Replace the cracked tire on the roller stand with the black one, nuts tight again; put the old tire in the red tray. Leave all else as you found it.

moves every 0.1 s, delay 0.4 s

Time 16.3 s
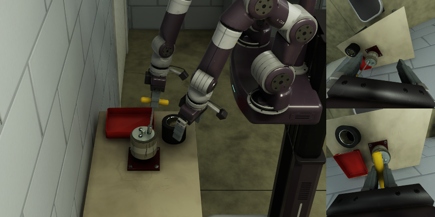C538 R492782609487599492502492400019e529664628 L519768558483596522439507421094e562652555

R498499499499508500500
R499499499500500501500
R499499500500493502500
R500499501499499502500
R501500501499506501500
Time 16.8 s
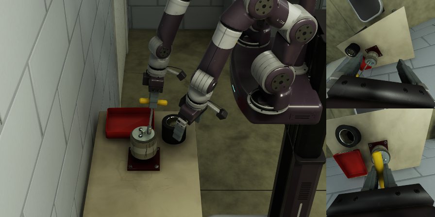C538 R491782608488599493499493400019e529665628 L519768558483596522439507421094e562652555

R501500501500503501500
R501500501500498501500
hold
hold
R501499501
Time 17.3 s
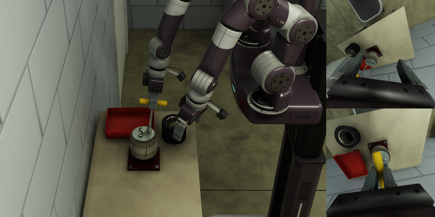C538 R491783608487599492500492400019e529665627 L519768558483596522439507421094e562652555

R500499500501500499500
R498499499503500496500
R496499498503500495500
R495499497503500495500
R495499497503500495500
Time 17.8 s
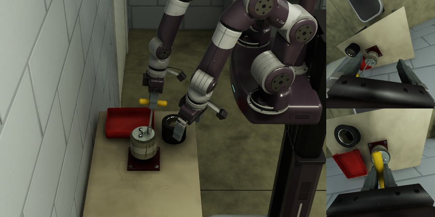C538 R490783608488599493501493400019e528665627 L519768558483596522439507421094e562652555

R495499497503500495500
hold
R500499500501496500500
R501499501500476501500
R501499501500458500515
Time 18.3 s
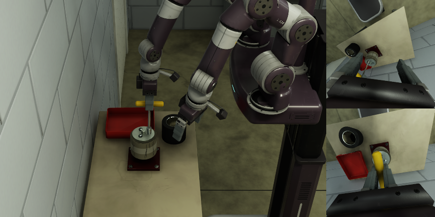C538 R487783606499600499501499400019e525670625 L519768558483596522439507421094e562652555

R501499501500469500500
hold
hold
R501497501500500500500
R501483501
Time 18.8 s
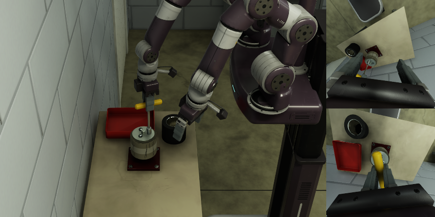C538 R487783606500600500542500409034e525670625 L519768558483596522439507421094e562652555

R500471502
R494477509
R487490515500500500466
R483499518
R484504517
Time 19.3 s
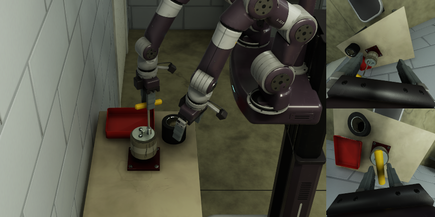C538 R486775606500600500543500410034e527666626 L519768558483596522439507421094e562652555

R491514511
R496521501
R493515487500502501500
R490504472500503501500
R507500457500504500500
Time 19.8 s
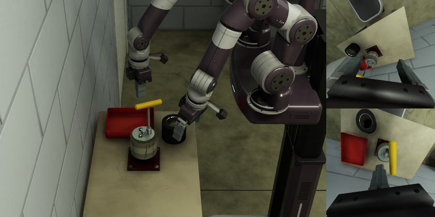C538 R479777614500600500543500410000e523668631 L519768558483596522439507421094e562652555

R530499452500506500500
R552499477500506501500
R560499512499506501500
R538499546499506500500
R504499564500506499500
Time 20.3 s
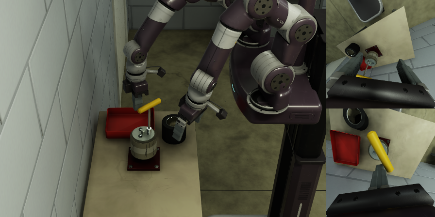C538 R482782597500600501537500407000e524674620 L519769558483596522439507421094e562652555

R467500550500506499500
R443500521500506499500
R446499480501506499500
R467499449501506500500
R508498443501506501500
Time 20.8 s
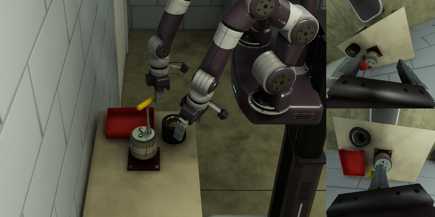C538 R488782616500600499525499403000e527666630 L520768559483596522439507421094e562652555

R544498456500506502500
R559498493499506501500
R554499531499506500500
R522499556499506500500
R485500561500506499500
